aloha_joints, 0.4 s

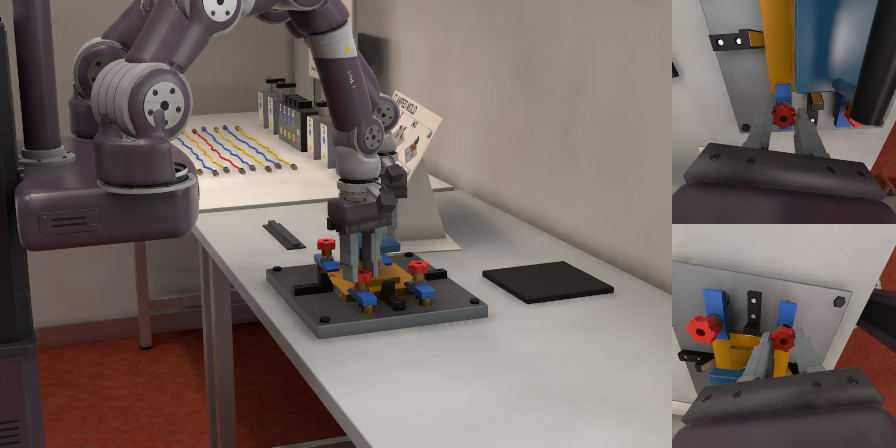R joints -23 37 32 91 0 20 -86, 417 -42 81, 1 0 -100, -95 -32 -1, 31. L joints -6 46 30 69 1 34 82, 518 139 83, 0 -1 -100, -97 24 0, 32. Torso joints 823. Base. Camera -137 -1584 592, 31 92 -26, 95 -32 -1
[-0.108, 0.801, 0.529, 1.210, 0.011, 0.596, 1.424, 0.34, -0.393, 0.650, 0.554, 1.588, -0.008, 0.340, -1.499, 0.33, 0.823, 0.000, 0.000, 0.000]

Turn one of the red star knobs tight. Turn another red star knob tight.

[-0.106, 0.805, 0.529, 1.202, 0.018, 0.601, 0.531, 0.00, -0.391, 0.653, 0.553, 1.580, 0.000, 0.353, -0.581, 0.00, 0.823, 0.000, 0.000, 0.000]
